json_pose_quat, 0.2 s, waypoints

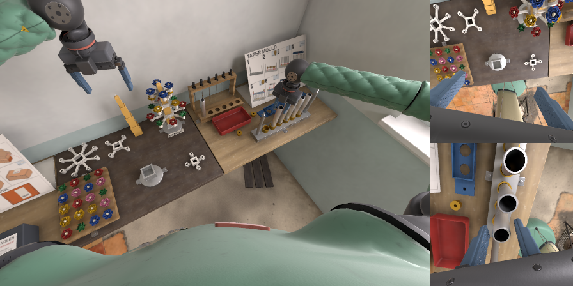R 690 -388 177, 0 0 -100, -72 -69 0, 40. L 588 251 464, 0 0 -100, 0 -100 0, 110. Base. Camera 132 -9 840, 52 -6 -85, -12 -99 0
{"right": {"position": [0.690, -0.388, 0.177], "rotation": [0.001, -0.920, 0.391, 0.002], "gripper": 0.040}, "left": {"position": [0.588, 0.251, 0.464], "rotation": [0.000, 1.000, 0.000, -0.001], "gripper": 0.110}, "base": [0.000, 0.000, 0.000]}

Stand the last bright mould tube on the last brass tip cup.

{"right": {"position": [0.703, -0.360, 0.237], "rotation": [0.001, -0.920, 0.392, -0.002]}, "left": {"rotation": [0.001, 1.000, 0.000, -0.001]}}
